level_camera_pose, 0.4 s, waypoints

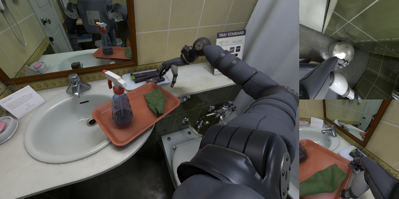R 76 375 539, -26 93 -27, -74 -1 67, 76, tips 15 2 124, 21 92 125, 4 93 125, -12 92 122, -28 94 108. L -321 801 -101, 3 20 98, 48 -86 16, 96, tips 15 12 123, 21 -106 124, 4 -106 125, -13 -107 122, -28 -104 102. Base. Head -44 43. Camera 1284, 0 68 73, 100 0 0
R519594385474593473426499567076t500500500i500500500m500500500r500500500l500500500 L420700225503520598548414516096t500500500i500500500m500500500r500500500l500500500 B500500500 E500500

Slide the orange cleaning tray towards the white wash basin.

R521596390469591471432500573076l501501500 E501500
